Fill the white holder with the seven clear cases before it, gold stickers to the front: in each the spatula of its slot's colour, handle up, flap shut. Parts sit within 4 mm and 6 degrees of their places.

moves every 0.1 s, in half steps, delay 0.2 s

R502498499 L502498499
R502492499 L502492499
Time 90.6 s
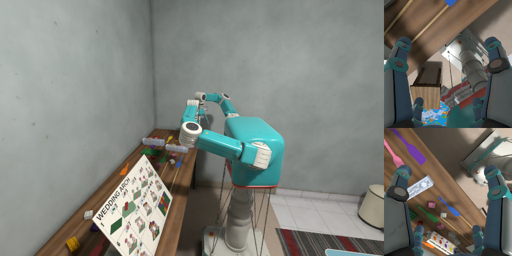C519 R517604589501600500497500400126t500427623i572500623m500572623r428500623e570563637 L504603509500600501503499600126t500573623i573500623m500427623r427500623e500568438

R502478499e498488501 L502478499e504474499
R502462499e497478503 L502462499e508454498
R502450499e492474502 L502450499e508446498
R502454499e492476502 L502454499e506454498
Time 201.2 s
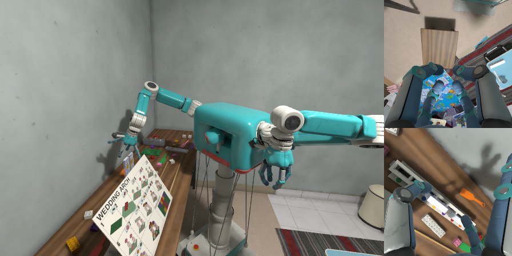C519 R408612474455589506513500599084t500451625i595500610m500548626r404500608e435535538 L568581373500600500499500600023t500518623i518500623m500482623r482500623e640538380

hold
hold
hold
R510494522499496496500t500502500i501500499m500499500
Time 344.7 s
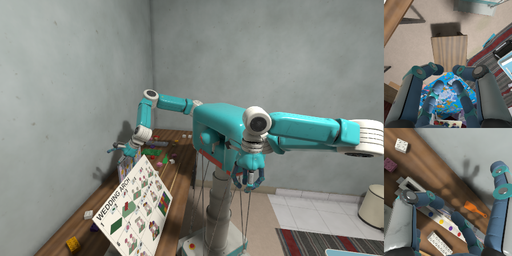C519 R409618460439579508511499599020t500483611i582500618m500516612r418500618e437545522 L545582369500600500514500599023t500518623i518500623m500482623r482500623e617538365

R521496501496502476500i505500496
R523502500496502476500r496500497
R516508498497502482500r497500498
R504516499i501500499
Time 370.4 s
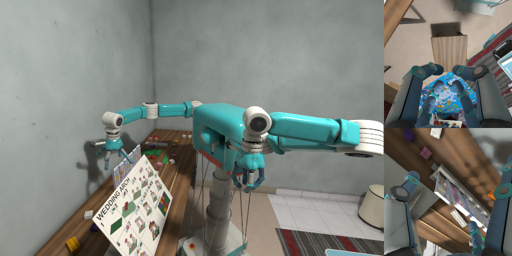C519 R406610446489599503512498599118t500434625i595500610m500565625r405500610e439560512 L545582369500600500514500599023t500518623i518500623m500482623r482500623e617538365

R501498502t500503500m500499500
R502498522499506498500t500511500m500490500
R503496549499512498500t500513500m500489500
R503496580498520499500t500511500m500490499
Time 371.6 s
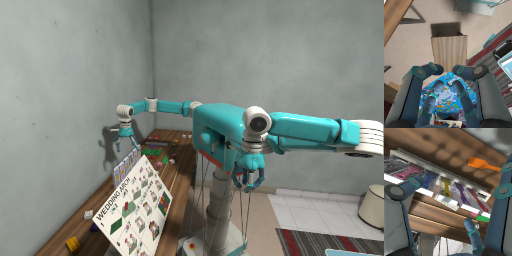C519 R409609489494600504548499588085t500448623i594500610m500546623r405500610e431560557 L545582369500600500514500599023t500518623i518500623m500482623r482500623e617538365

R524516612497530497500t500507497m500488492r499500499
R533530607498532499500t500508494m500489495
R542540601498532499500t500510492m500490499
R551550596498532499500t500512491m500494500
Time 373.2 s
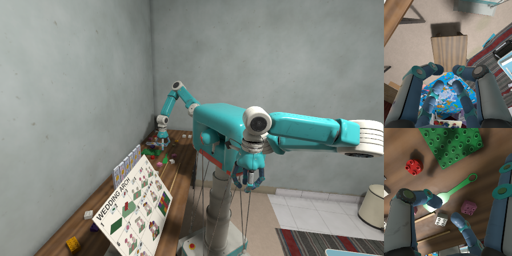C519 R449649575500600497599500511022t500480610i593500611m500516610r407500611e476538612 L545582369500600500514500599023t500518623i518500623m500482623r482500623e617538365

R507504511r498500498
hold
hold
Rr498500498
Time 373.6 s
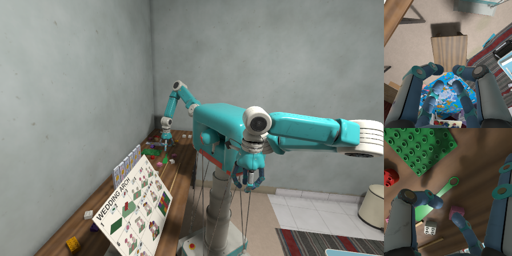C519 R454654582500600497600500502023t500482611i593500611m500517611r407500611e477537612 L545582369500600500514500599023t500518623i518500623m500482623r482500623e617538365

hold
Rr498500498
R498498499r498500498
Rr496500496
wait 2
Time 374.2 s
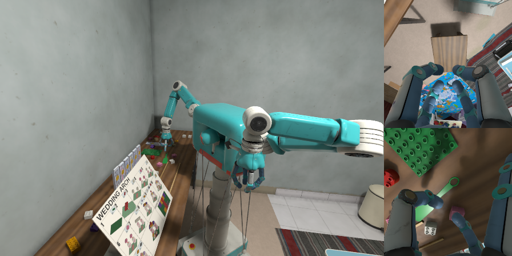C519 R453654582500600497600500502023t500482611i593500611m500518611r409500613e477537612 L545582369500600500514500599023t500518623i518500623m500482623r482500623e617538365

R500520500
R499542498500498500500
R498556499
R498560499
R500554500
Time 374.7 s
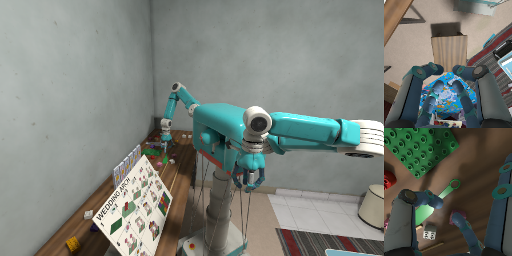C519 R453658582500600497600500503023t500482611i593500611m500518611r408500612e474542613 L545582369500600500514500599023t500518623i518500623m500482623r482500623e617538365

R500544500
R500530500
R502516499
R502506499i502500498
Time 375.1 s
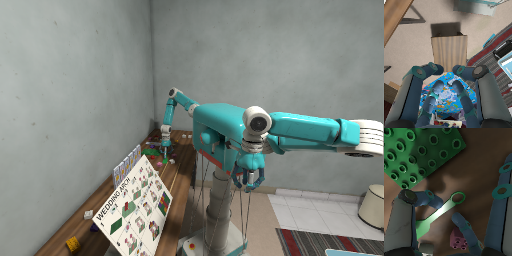C519 R453670582500600497600500503023t500482611i593500611m500518611r408500612e468552613 L545582369500600500514500599023t500518623i518500623m500482623r482500623e617538365

Ri502500498m500501500r496500496
Rr496500496
Ri502500498r495500496
Rt500504501m500497501r496500496
R504502501m500496501r497500497
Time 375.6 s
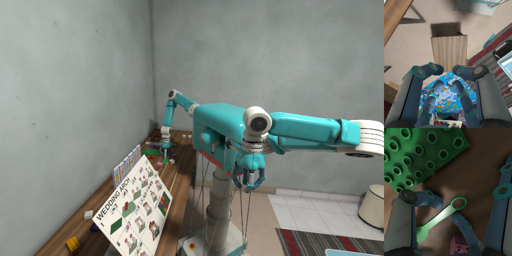C519 R453672582500600498600500503022t500482611i595500610m500518610r407500611e467554613 L545582369500600500514500599023t500518623i518500623m500482623r482500623e617538365

R507500502500500500500t500504501r498500498
Rt500504500m500496500
Rt500504500m500495500
Rt500504500
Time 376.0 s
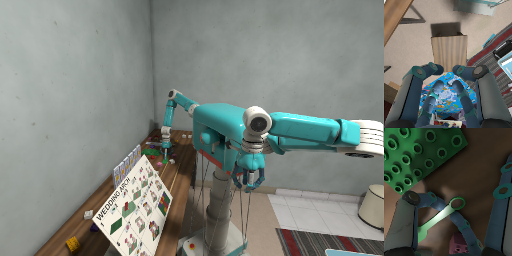C519 R453672582500600498600500503015t500486611i595500610m500514611r406500610e468554613 L545582369500600500514500599023t500518623i518500623m500482623r482500623e617538365

Rt500500499i501500499m500498499r498500498
Rt500502498i499500500m500495497r500500499
R502498501i498500501r501500501
R501484502t500504498i498500502m500495497r502500501
R499468504i498500502r501500501
R500458506502500499500t500505498m500494497r501500501
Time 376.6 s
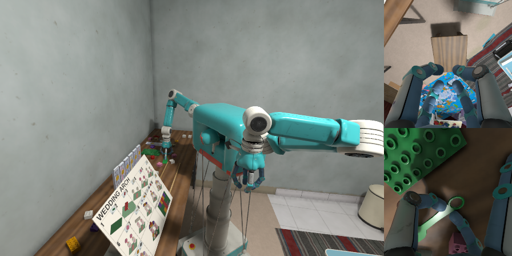C519 R453672582500600498600500503011t500488611i594500611m500512610r407500611e468554613 L545582369500600500514500599023t500518623i518500623m500482623r482500623e617538365

R502454508508500500500t500505497i499500501m500493496r504500503
R502446514523500502500t500506496i498500501m500492495r503500503
R502438522538500502500i497500502m500491494
R499430527546500502500t500507495m500490493r503500502
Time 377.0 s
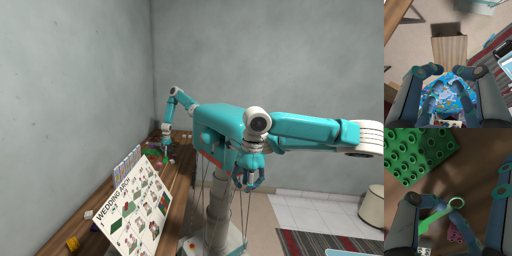C519 R453664583500600501600500503010t500488611i592500613m500512611r408500613e471547613 L545582369500600500514500599023t500518623i518500623m500482623r482500623e617538365

R498422530546500502500i495500503m500489493r502500502
R495406528537498500500t500508494i494500504m500488492r501500501e530468502
R491394521527496501500
R475398484515488502500t500509493i494500503m500487491r501500501
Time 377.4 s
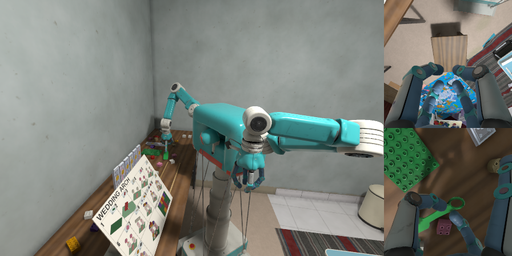C519 R453650589498595531600500503010t500488611i588500615m500512611r414500617e474541612 L545582369500600500514500599023t500518623i518500623m500482623r482500623e617538365

R455408448508480500500
R444414430506476500500i495500502r502500501
R440416425504474501500i495500503
R442416425504472501500
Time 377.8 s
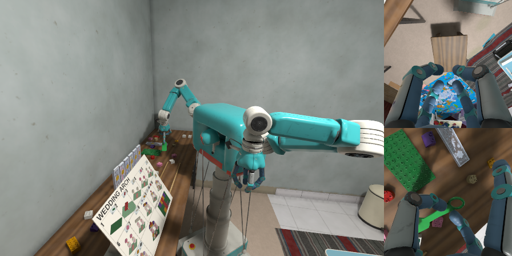C519 R447628587494590544599500512010t500488611i581500619m500512611r414500617e479535612 L545582369500600500514500599023t500518623i518500623m500482623r482500623e617538365

R442414425504474501500r503500502
R442414423504474501500i498500501r504500502
R442416423502474501500
R442416423503474503500e429528451
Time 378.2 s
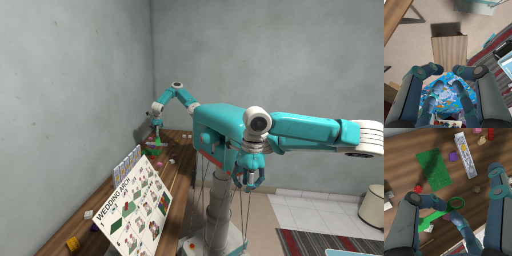C519 R434610570485588545595500532010t500488611i577500622m500512611r416500618e470541610 L545582369500600500514500599023t500518623i518500623m500482623r482500623e617538365

R444416424505474503500r503500501
R448422429503476503500r504500502e442500439
R454432436502478501500e459474443
R453430434503478503500e467460439
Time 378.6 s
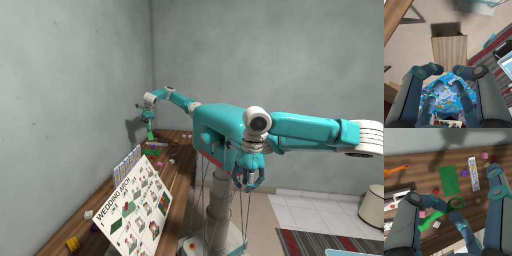C519 R420591553475587543586500550010t500488611i575500622m500512611r420500620e454548600 L545582369500600500514500599023t500518623i518500623m500482623r482500623e617538365

R449424427503476503500e471452431
R451422420503476503500e474454426
R462430413501474504500e478458425
R481446406501474504500e486454425
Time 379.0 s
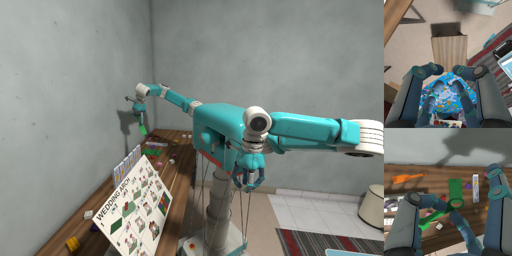C519 R409576538467585540576500565010t500488611i575500622m500512611r423500621e446540586 L545582369500600500514500599023t500518623i518500623m500482623r482500623e617538365

R499462399501474504500e495446422
R518476389502474506500e503444420
R532488383502474506500e512440414
R540498381501476504500e519442410
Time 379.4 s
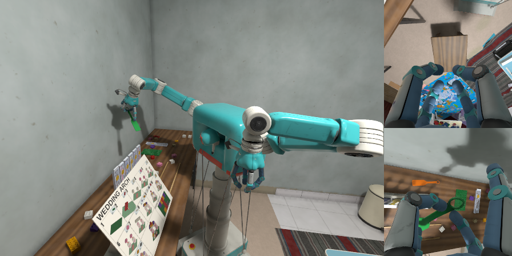C519 R403564517458584534563500578010t500488611i575500622m500512611r423500622e442530569 L545582369500600500514500599023t500518623i518500623m500482623r482500623e617538365

R542500381501476504500e516460407
R542498381501476504500e510482406
R544500380501476504500
R544500380501474504500
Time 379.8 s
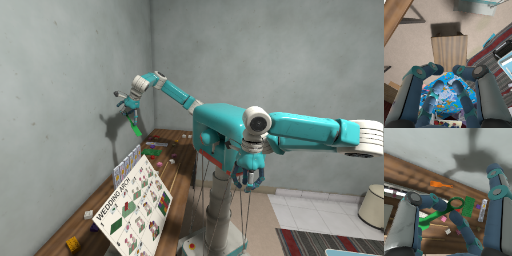C519 R410563491449582527547501588010t500488611i575500622m500512611r423500622e445518549 L545582369500600500514500599023t500518623i518500623m500482623r482500623e617538365

R542500381501474502500
R543498383501476502500
R543498383499476504500
R537498399499478504500
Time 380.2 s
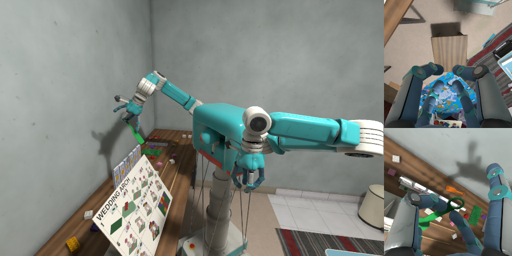C519 R420564461443580516527500596010t500488611i575500622m500512611r423500622e450519522 L545582369500600500514500599023t500518623i518500623m500482623r482500623e617538365

R529500424501484502500
R516498454501490502500
R507496481
hold
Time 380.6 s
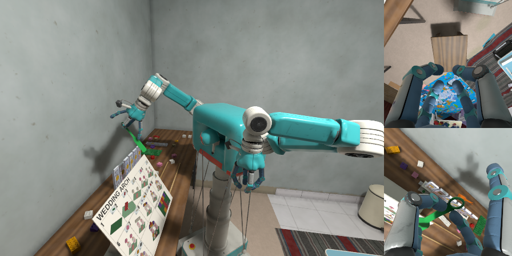C519 R427564442440579509515500599010t500488611i575500622m500512611r423500622e455521509 L545582368500600500514500599023t500518623i518500623m500482623r482500623e617538365

hold
hold
R501498502
hold
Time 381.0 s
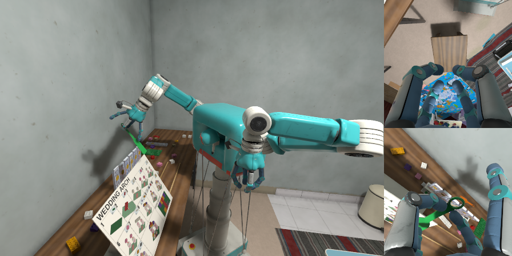C519 R427564439439579508513500599010t500488611i575500622m500512611r423500622e456521507 L545582369500600500514500599023t500518623i518500623m500482623r482500623e617538365

R501498504
hold
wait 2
R483502507502500516500
R461508515504500536500
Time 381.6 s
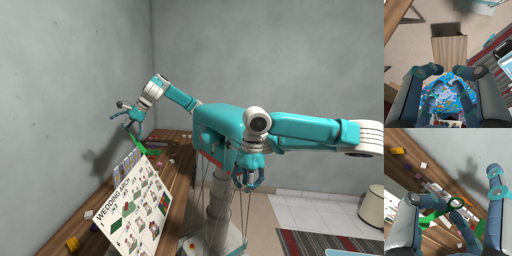C519 R427564439439579508513500599010t500488611i575500622m500512611r423500622e456521508 L545582369500600500514500599023t500518623i518500623m500482623r482500623e617538365

R442520522507502556500
R431534527510504568500
R436556524510504568500
R451570518508502560500
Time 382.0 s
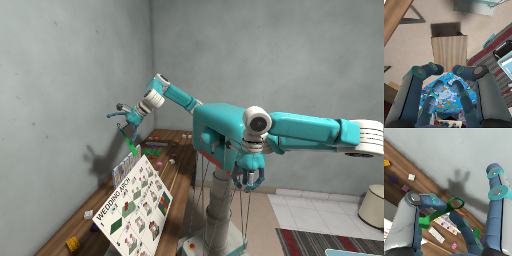C519 R419566442422561511513500599010t500488611i575500622m500512611r423500622e455521508 L545582369500600500514500599023t500518623i518500623m500482623r482500623e617538365

R474564509505500540500
R493548506501500520500e503530474
R503524503
hold
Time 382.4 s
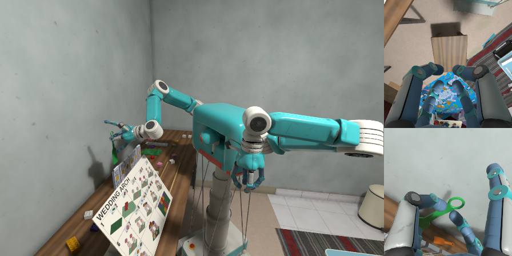C519 R408579446404523515515500599010t500488611i575500622m500512611r423500622e454530501 L545582368500600500514500599023t500518623i518500623m500482623r482500623e617538365

hold
hold
R501504498
R503510495
R503512497
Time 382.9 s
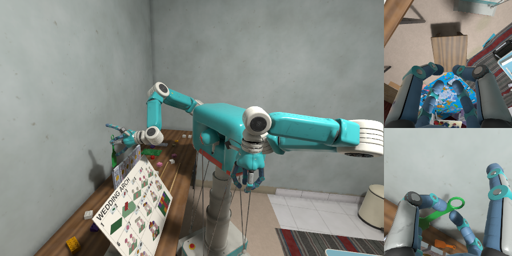C519 R408582447403520515515500599010t500488611i575500622m500512611r423500622e455532500 L545582369500600500514500599023t500518623i518500623m500482623r482500623e617538365

R506508498
R508504500
R508502500
R504506501
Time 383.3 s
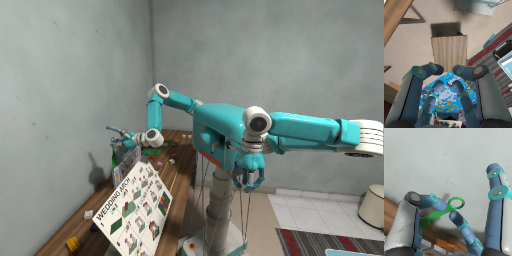C519 R408585446403520515515500599010t500488611i575500622m500512611r423500622e455534498 L545582369500600500514500599023t500518623i518500623m500482623r482500623e617538365

R502512501
R499518502
R498522501
R498520501501500498500
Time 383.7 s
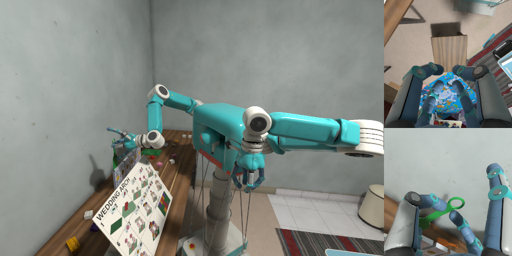C519 R409587446403520515515500599010t500488611i575500622m500512611r423500622e455535498 L545582369500600500514500599023t500518623i518500623m500482623r482500623e617538365

R498514501
R501506502
hold
hold
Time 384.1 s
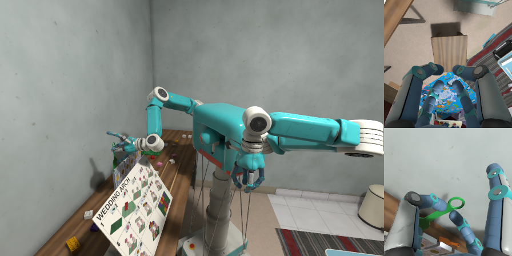C519 R409592446403521515515499599010t500488611i575500622m500512611r423500622e454538497 L545582369500600500514500599023t500518623i518500623m500482623r482500623e617538365

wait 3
R502496499
hold
hold
R501496502
hold
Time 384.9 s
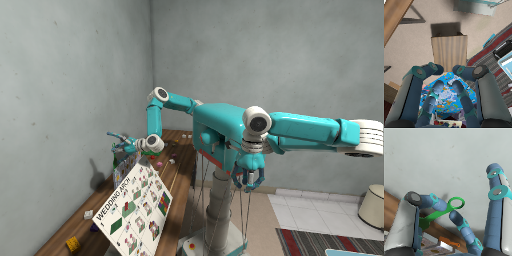C519 R409592446403521515515499599010t500488611i575500622m500512611r423500622e454538497 L545582369500600500514500599023t500518623i518500623m500482623r482500623e617538365

R501498502499500498500
R498514501497500490500t500508494m500488492r501500500
R496528501497500480500t500507495m500489493
R496534501497500474500
R498536501495500468500m500490493
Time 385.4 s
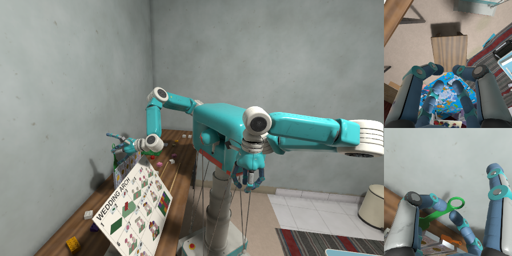C519 R408594446405526515515500599010t500488611i575500622m500512611r424500622e454538497 L545582369500600500514500599023t500518623i518500623m500482623r482500623e617538365

R500536500495500466500
R499536502495500466500
R499536502495500466500
R500536500495500466500
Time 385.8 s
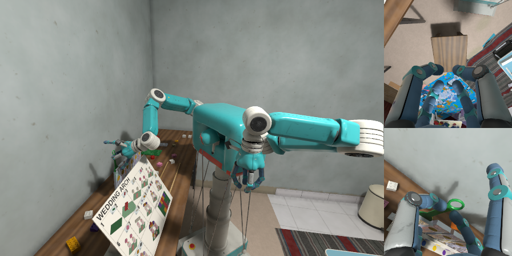C519 R408603446413548514515499599010t500488611i575500622m500512611r425500622e450541501 L545582369500600500514500599023t500518623i518500623m500482623r482500623e617538365

R500534500495500466500t500506496
R498534501495500466500
R498532501494498469500
R501530502495498472500
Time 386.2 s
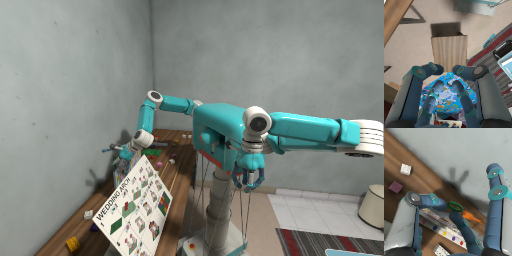C519 R408612446429569512515499599010t500488611i575500622m500512611r425500622e445544505 L545582369500600500514500599023t500518623i518500623m500482623r482500623e617538365

R501516502498500484500
hold
hold
hold
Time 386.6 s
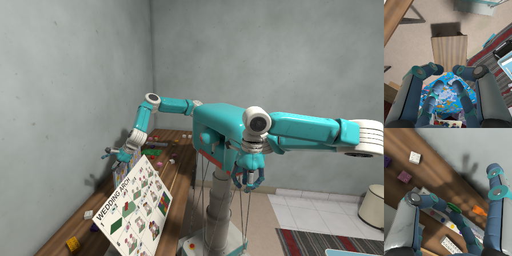C519 R408618446441580509515500599010t500488612i575500622m500512611r425500622e442548509 L545582369500600500514500599023t500518623i518500623m500482623r482500623e617538365

Rt500505497m500493496
Rt500502499m500498499
Rt500499500m500501500
Rt500497500m500502500
Rt500496500m500504500
Rt500495500i504500498m500504500r496500498
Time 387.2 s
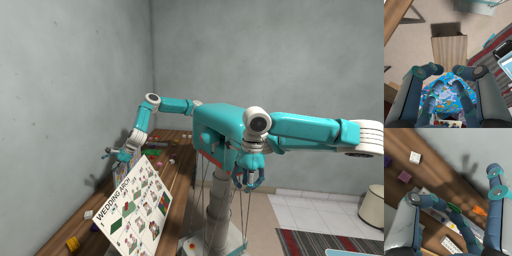C519 R408618446441580509515500599011t500488612i575500622m500512611r425500622e442548509 L545582369500600500514500599023t500518623i518500623m500482623r482500623e617538365

hold
Ri510500495m500502500r491500495
R502498501499500498500i511500493r487500492
R510496499499498490500t500500499i511500493r487500492
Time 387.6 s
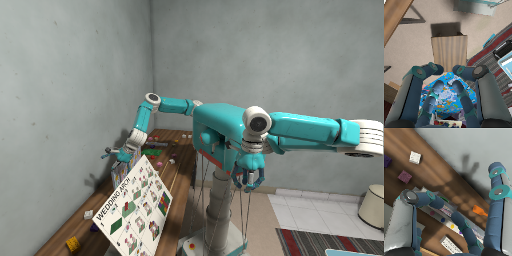C519 R408618446441580509515500599020t500483612i578500621m500516611r422500620e442548509 L545582369500600500514500599023t500518623i518500623m500482623r482500623e617538365

R518494499497498480500i509500494r489500492
R523498500496498476500i509500493r492500494
R521506501497498480500
R510512499497498490500
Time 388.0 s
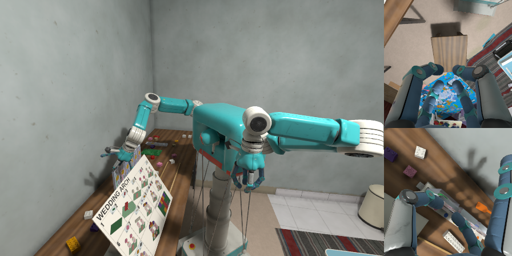C519 R411618445449586507514500599021t500483611i591500613m500517611r408500612e442548510 L545582369500600500514500599023t500518623i518500623m500482623r482500623e617538365

R498516501499498496500
R488508503i502500499r499500499
R482500503
R480492503
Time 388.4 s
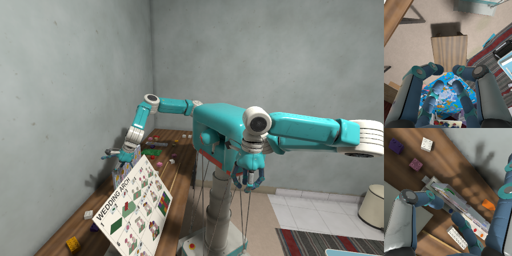C519 R412621445455589505512500599021t500483611i595500609m500517611r405500609e440550511 L545582369500600500514500599023t500518623i518500623m500482623r482500623e617538365

R480492503
R480494503i501500499
R480498503
R482500503
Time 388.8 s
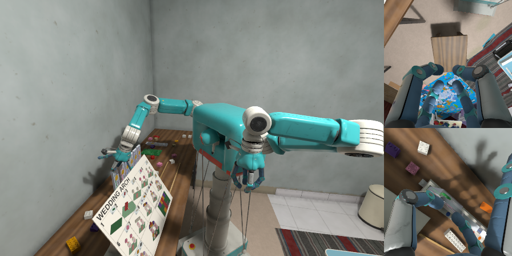C519 R408620446455589505512500599021t500483611i595500610m500517611r404500608e440551512 L545582369500600500514500599023t500518623i518500623m500482623r482500623e617538365

R484500502
R490504503
R496506501
R498508501
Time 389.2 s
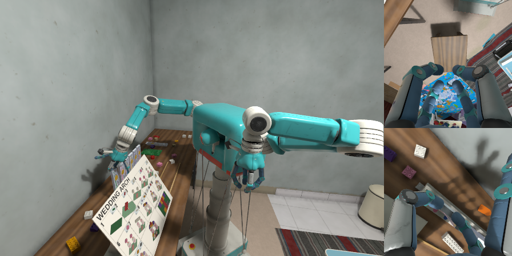C519 R404621446455589505512500599020t500483611i595500610m500517611r404500608e440552512 L545582369500600500514500599023t500518623i518500623m500482623r482500623e617538365

R500508500
Rt500500501
Rm500501501
hold
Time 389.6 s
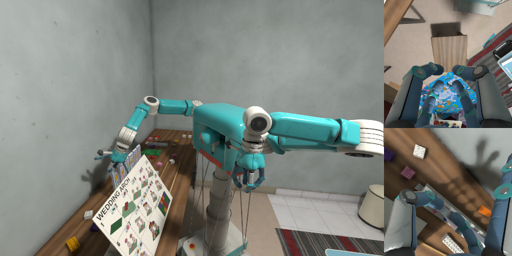C519 R403622446455589505512500599020t500483610i595500610m500516610r404500608e440553512 L545582369500600500514500599023t500518623i518500623m500482623r482500623e617538365

Rm500501502
R502504501t500498502m500503502
R511504501m500504502
R516500500t500497502
R515482500m500505502
R506460500m500504502
R502448501t500499500m500501500
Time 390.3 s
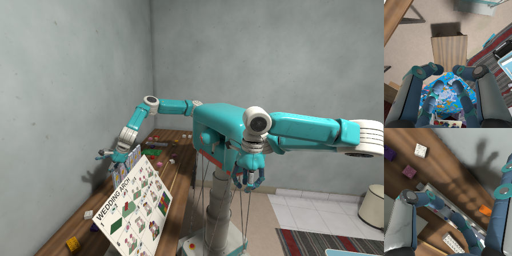C519 R405622446455589505512500599021t500483611i595500610m500517611r404500608e440553512 L545582369500600500514500599023t500518623i518500623m500482623r482500623e617538365

R504450501t500500499m500499499
R504470501t500501499m500498499
hold
R500496500
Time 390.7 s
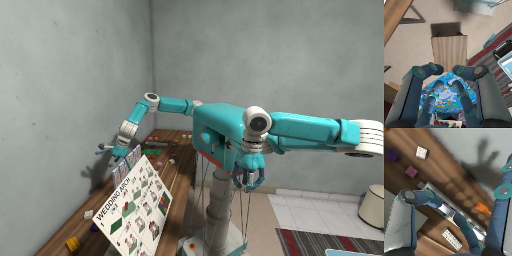C519 R406613446455589505512500599026t500481612i595500610m500520612r404500608e440548513 L545582369500600500514500599023t500518623i518500623m500482623r482500623e617538365

hold
hold
Rt500494505m500506505
Rt500477513m500523513
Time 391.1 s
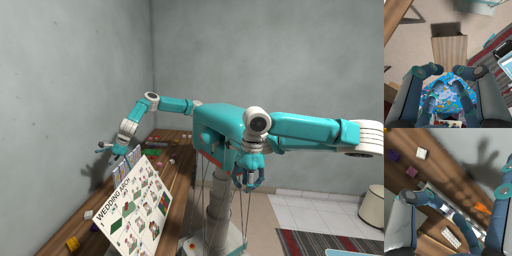C519 R406612446455589505512500599024t500482611i595500610m500519611r404500608e440547513 L545582369500600500514500599023t500518623i518500623m500482623r482500623e617538365

Rt500460514m500539514
Rt500455507m500547507
Rm500533501
Rt500481497m500521497
